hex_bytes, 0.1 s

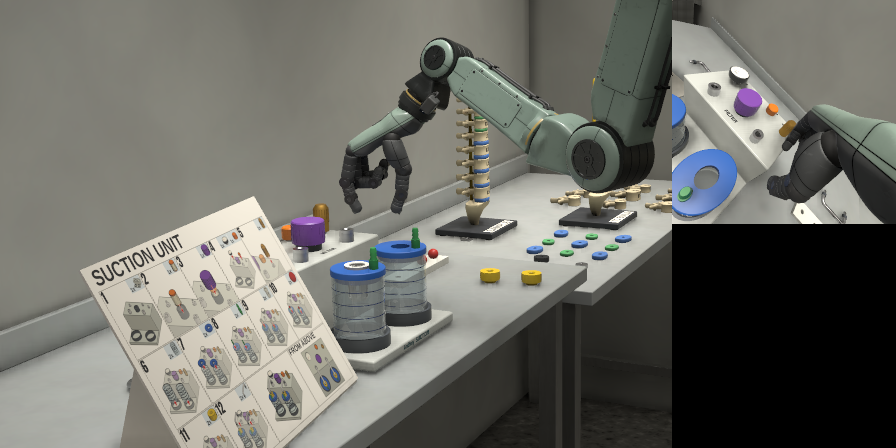R 51 376 1842, 0 100 -1, -96 0 27, 30, tips 20 22 148, 20 90 149, 8 52 89, -14 48 80. Base. Camera 568, -1 22 98, 100 4 0

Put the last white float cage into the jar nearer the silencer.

6EE87B81F8068078C6BC9800800800800800800800800800800800800800800800
